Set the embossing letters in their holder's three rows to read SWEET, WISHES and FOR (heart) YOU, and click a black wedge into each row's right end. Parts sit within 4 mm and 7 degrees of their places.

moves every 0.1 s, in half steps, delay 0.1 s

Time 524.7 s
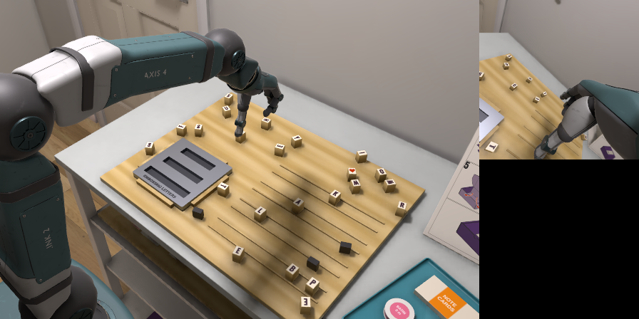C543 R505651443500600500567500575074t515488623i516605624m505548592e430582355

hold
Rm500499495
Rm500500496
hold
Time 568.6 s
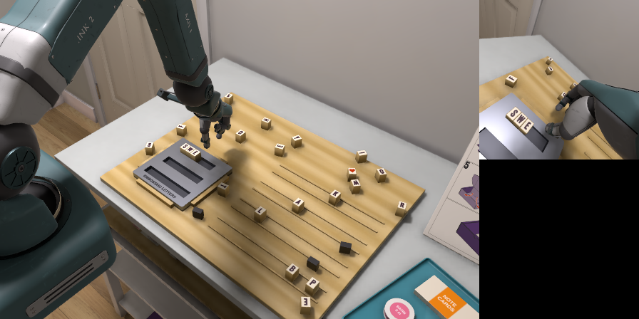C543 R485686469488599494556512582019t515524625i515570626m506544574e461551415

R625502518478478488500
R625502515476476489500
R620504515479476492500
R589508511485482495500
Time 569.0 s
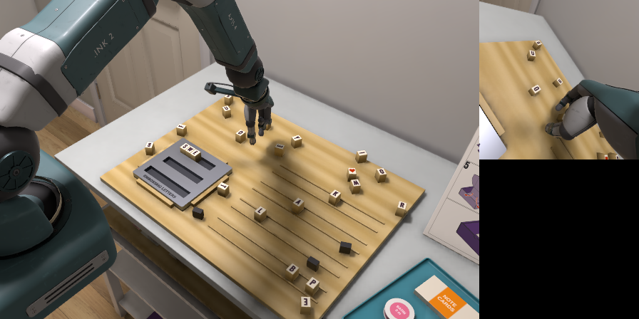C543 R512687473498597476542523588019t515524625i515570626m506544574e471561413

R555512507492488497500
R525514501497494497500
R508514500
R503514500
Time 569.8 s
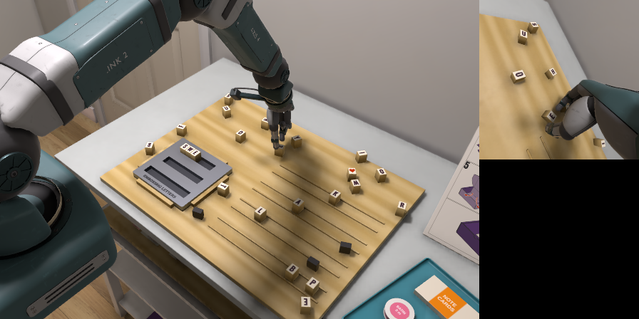C543 R519692474501596472538526589019t515524625i515570626m506544574e475569414

hold
hold
hold
R503506500
R504514502
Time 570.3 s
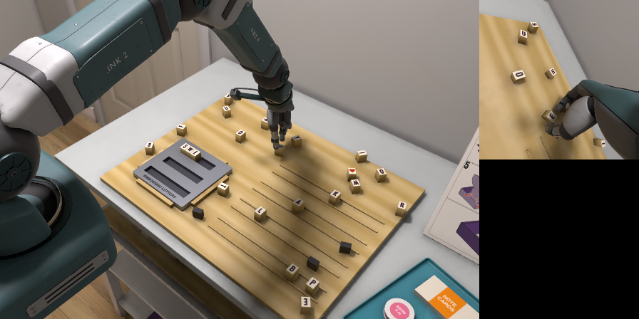C543 R520692474501596472538526589019t515524625i515570626m506544574e475570414

R503522500
R500522500
R500516500
R500512500
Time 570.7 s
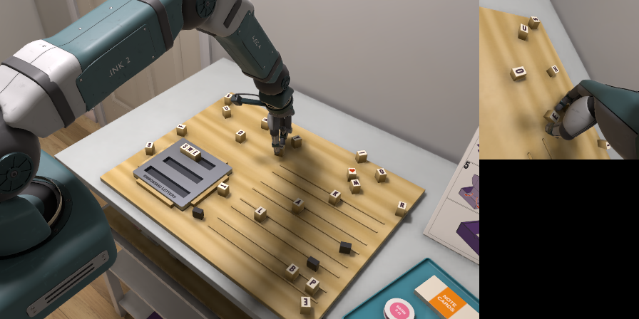C543 R520696474501596472538526589019t515524625i515570626m506544574e475573414

hold
hold
hold
Rt500505500i500494500
hold
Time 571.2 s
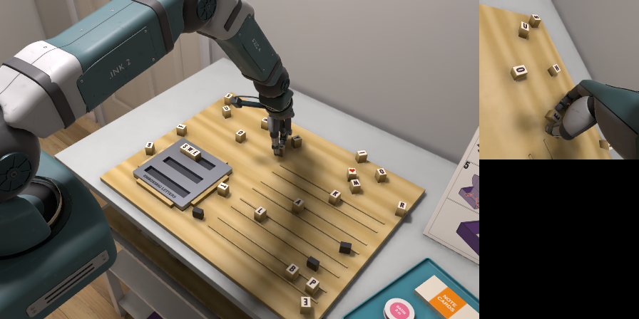C543 R520697474501596472538526589017t515524625i515570626m506544574e475574414

Rt500505500i500494500
Rt500505500i500494500
Rt499504500i500494500
Rt499504500i500494500
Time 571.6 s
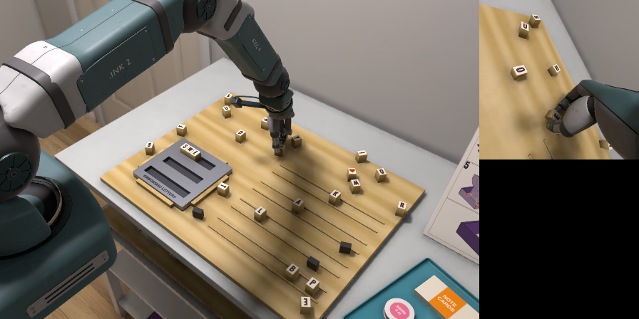C543 R520697474501596472538526589008t515530625i516562626m506544574e475574414

Rt500502499i500497499
Rt501504498i501495498m500500498
R499498499m500500497
R500484500t501507499i501494499
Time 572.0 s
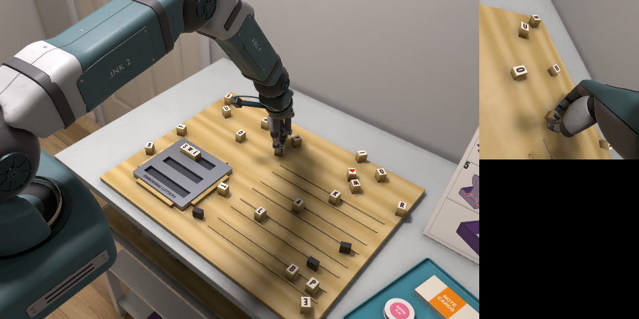C543 R520697474501596472538526589007t515530624i516561626m506544573e475574414

R500468500m500500497
R496454498500504503500
R493446498500510506500t501505499m500500497
R483454494501522510500
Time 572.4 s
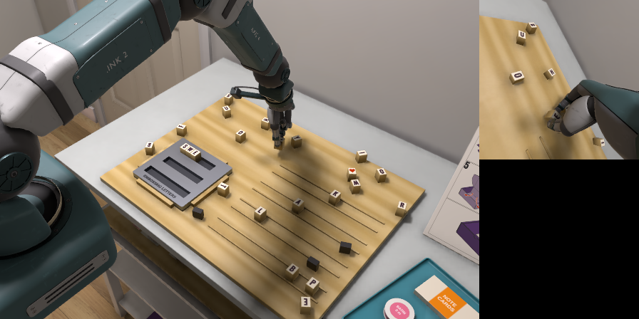C543 R519688474499596472541526588006t515531625i516561626m506544570e474566413

R474470489504536516500
R458486484505556523500
R444494481506572530500
R436498477504580531500
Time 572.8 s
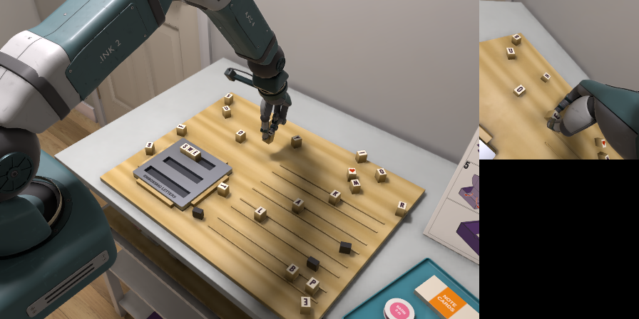C543 R509684471474595481567532567006t516531625i516561626m506544569e472559412

R435500476503582530500
R433500474502584528500
R430498474499584528500
R428498474496584525500
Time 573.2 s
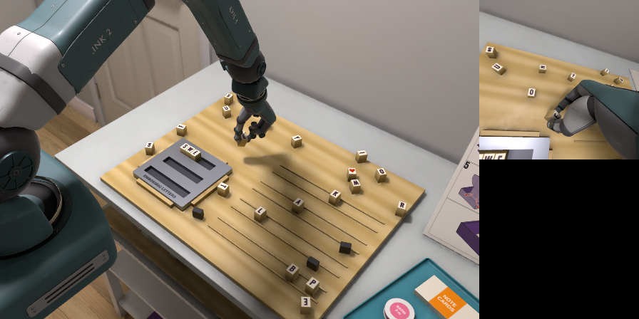C543 R494683466450586507586548519006t516531625i516561626m506544569e467553412

R428500474496584522500
R426502475493582520500
R429504476491576517500
R448510482494554511500
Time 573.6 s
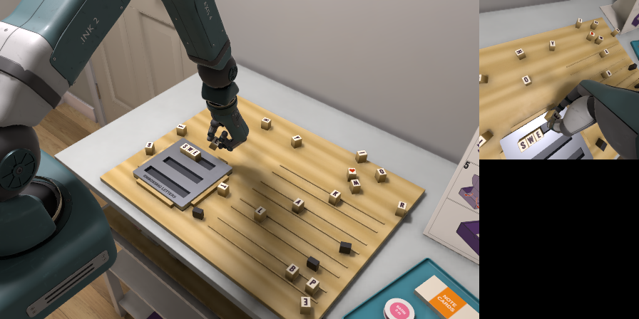C543 R478684462451580535573560467006t516531625i516561626m506544569e460547413

R471520492495530507500
R487526498497514503500
R496530498499506501500
R499526499
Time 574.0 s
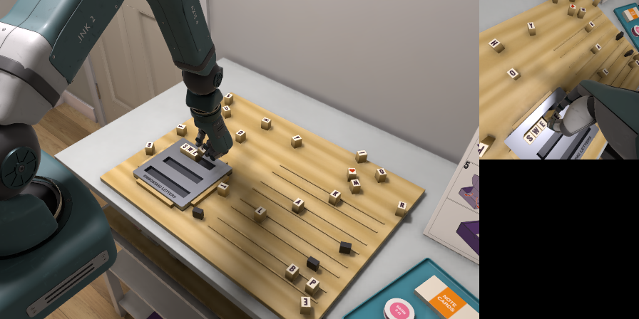C543 R474689461454579541565561455006t516531625i516561626m506544569e459550415

R500520500
R501510499
R501504499
hold
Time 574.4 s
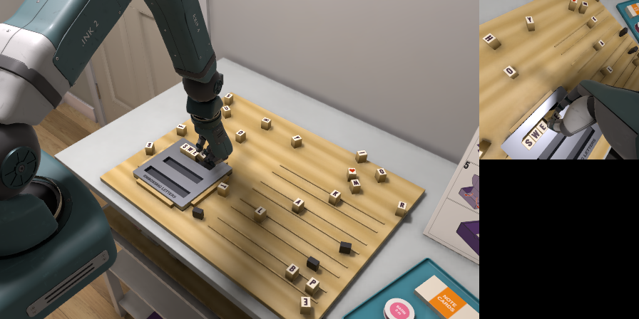C543 R474692461454579541565561455006t516531625i516561626m506544569e460553416

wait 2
R499502501
R499504501
R497508500
R496510498499502501500
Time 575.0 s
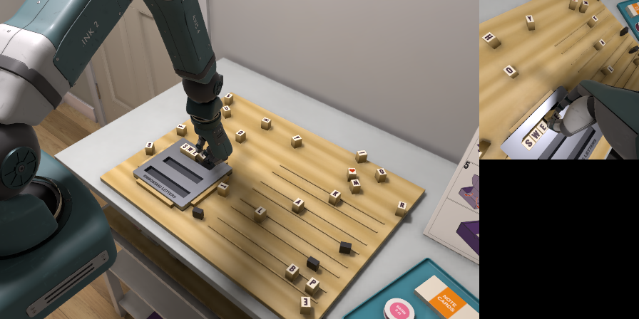C543 R474693461454579541565561455006t516531625i516561626m506544569e460554417

R497512503488502505500
R501510507481500509500
R505510506481500509500
R506510503487500506500
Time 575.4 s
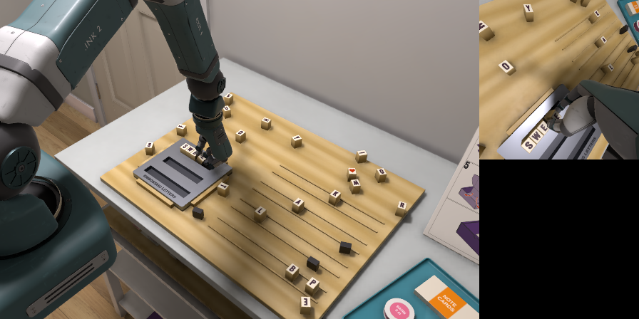C543 R474695461450580532562559448006t516531625i516561626m506544569e460558419

hold
R501502499499500501500
R500502500
hold
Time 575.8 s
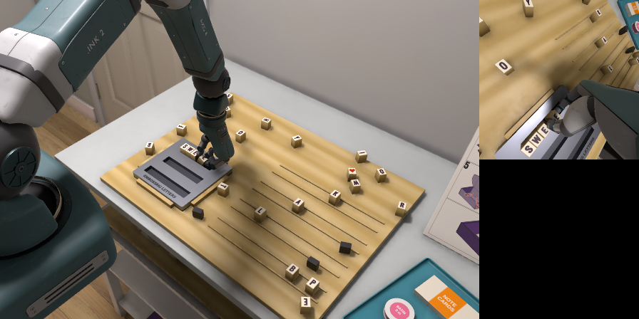C543 R474696461449581530561559446007t516530625i516560626m506544569e461560419

Rt500505499i500496499
R497500503t500502500i500499500
R494498505500498500500t500499500i500501500
R494496505t500497500i500503500
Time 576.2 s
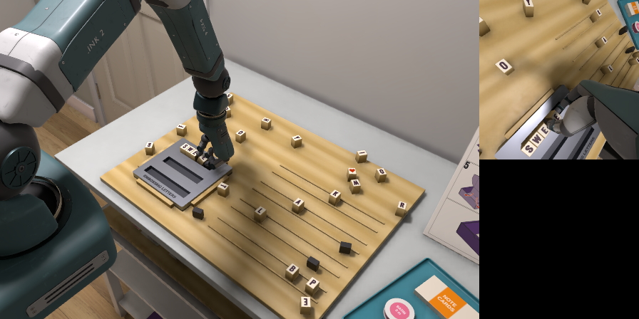C543 R473695462449581530561559447008t515530625i516561626m506544569e460560419

R494494505t500494500i500505500
R494494505500498500500t500490500i499511499m500500502
R496492504t500495499i500508499m500499503
R499488501t500499499i500505499m500499504
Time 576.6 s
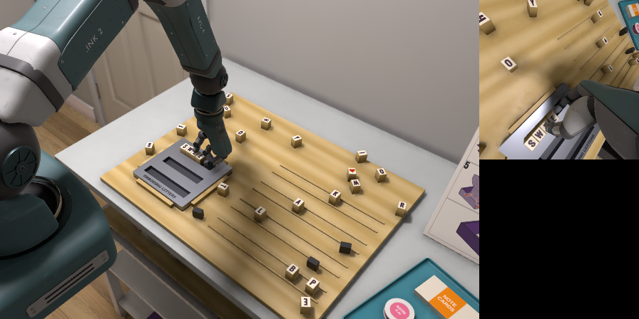C543 R472694463448581529562559447020t515522625i515570626m506544570e459559419

R501482499m500499503
R503474497i500499500m500500502
R502468496500498500500m500501502
R503472494504490499500
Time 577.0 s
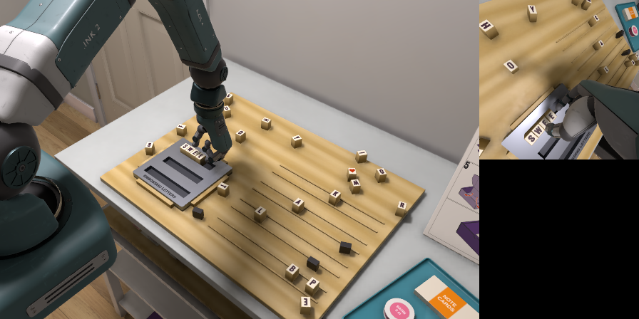C543 R473689462448580529562559448019t515523624i516570625m506543573e459554417

R506480489509478498500
R514490479514454495500
R520496468520432490500
R523498460523420484500
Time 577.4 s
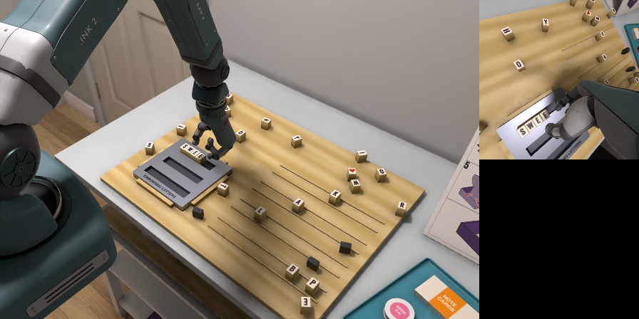C543 R475686458444580520577560477019t515523624i516570625m506544574e461549414

R523498457522412477500
R520500460518410472500
R519500461516410467500
R517500460512412462500
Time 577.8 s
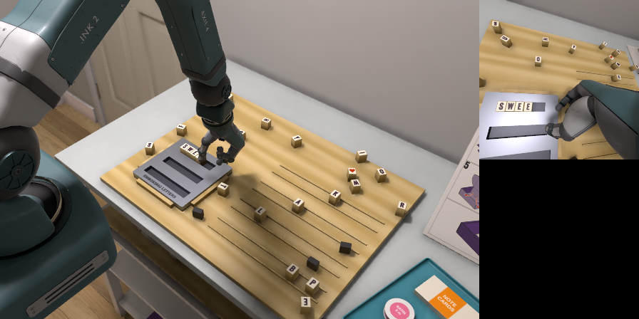C543 R480686448456590497582542539019t515523624i516570625m506544574e464545409

R516500458506416459500
R513504464505426461500
R510510472502440466500
R505514482500464479500
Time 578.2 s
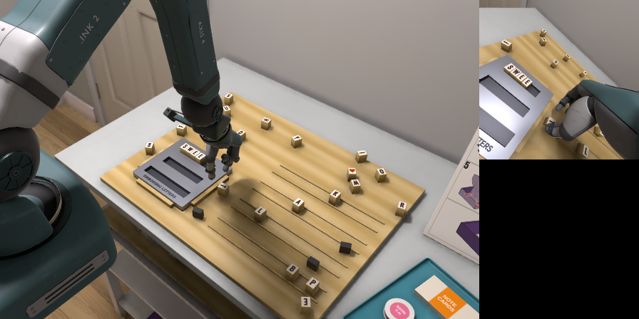C543 R484688440488598485557520579019t515523624i516570625m506544574e466545407

R503514492499484490500
R500516497500496497500
R500518500
hold
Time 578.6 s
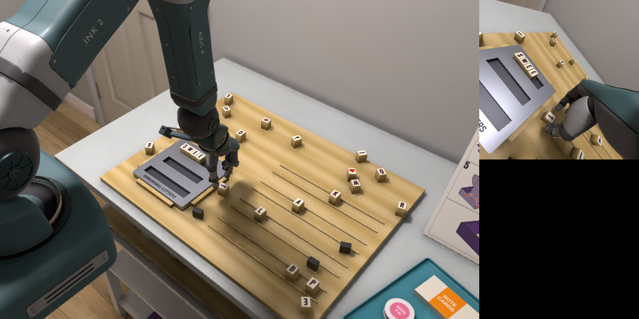C543 R485691439493598484552517583019t515523624i516570625m506544574e467548409

R500504500
hold
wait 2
R501506501t500501500i500498500
R503512500t500503500i500496499m500500498
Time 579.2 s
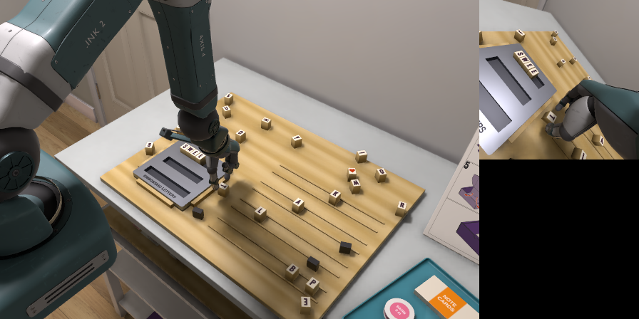C543 R485692439493598484553517583019t515523624i516570625m506544574e467549409

R503518500t500501500i500498500m500499500
R501520501t500503500i500497500m500500498
R500518500t500501500i499500500m500500501
R500512500t500503500i500497500m500500499
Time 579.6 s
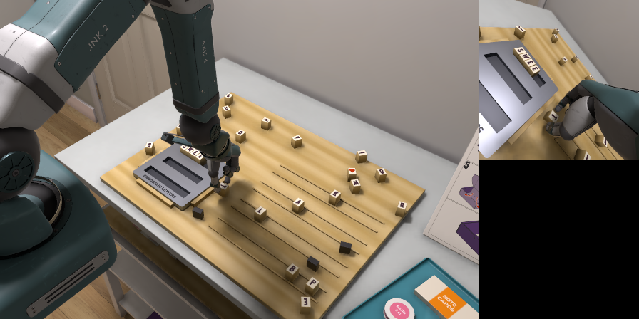C543 R485696439493598484553517583015t516526624i516567625m506543573e469552410

Rt499499500i499502500m500500502
hold
hold
Rt500504500i500495500
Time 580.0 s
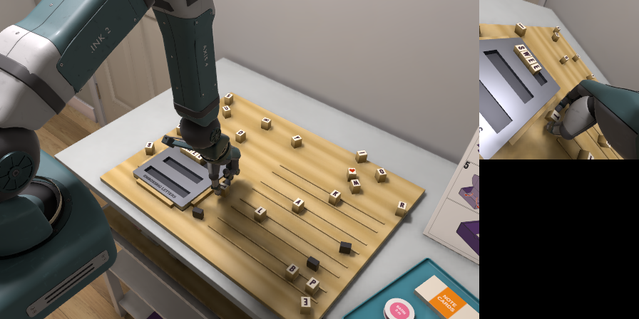C543 R485697439493598484553517583015t515526624i515568625m506543574e469553411

Rt500504500i500495500
Ri500495500
Rt500503500i500495500
Rt500503500i501495500
